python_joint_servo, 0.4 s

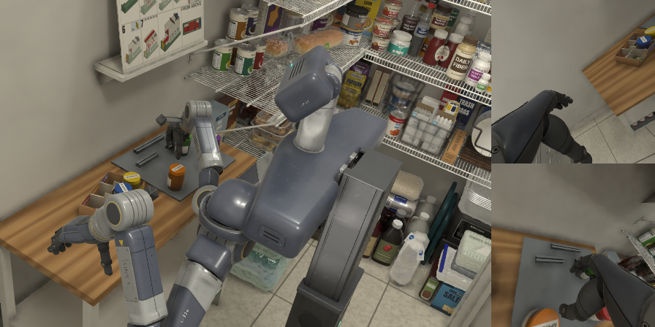R joints -40 54 65 97 -51 -77 -3, 547 -282 113, 0 0 -100, 80 -60 0, 63, tips 15 7 124, 24 86 125, 7 85 125, -10 40 66, -21 39 59. L joints -90 -60 136 131 75 -109 18, 331 343 241, 0 0 -100, -100 0 0, 96, tips 15 12 123, 21 -106 124, 4 -106 125, -13 -107 122, -28 -104 102. Torso joints 592. Base. Camera -225 932 1070, 32 -77 -56, -85 -49 18
right.servo_j([-0.704, 0.937, 1.139, 1.689, -0.885, -1.345, -0.057])
right.gripper.move(0.063)
right.move_thumb(0.015, 0.007, 0.124)
right.move_index(0.024, 0.086, 0.125)
right.move_middle(0.007, 0.085, 0.125)
right.move_ring(-0.010, 0.040, 0.066)
right.move_little(-0.021, 0.039, 0.059)
left.servo_j([-1.573, -1.046, 2.376, 2.280, 1.303, -1.899, 0.313])
left.gripper.move(0.096)
left.move_thumb(0.015, 0.012, 0.123)
left.move_index(0.021, -0.106, 0.124)
left.move_middle(0.004, -0.106, 0.125)
left.move_ring(-0.013, -0.107, 0.122)
left.move_little(-0.028, -0.104, 0.102)
torso.move(0.592)
base.move(0.000, 0.000, 0.000)

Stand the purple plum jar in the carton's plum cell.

right.servo_j([-0.458, 0.963, 1.161, 1.670, -0.784, -1.338, -0.262])
right.move_ring(-0.010, 0.040, 0.065)
left.servo_j([-1.572, -1.044, 2.374, 2.280, 1.301, -1.899, 0.311])
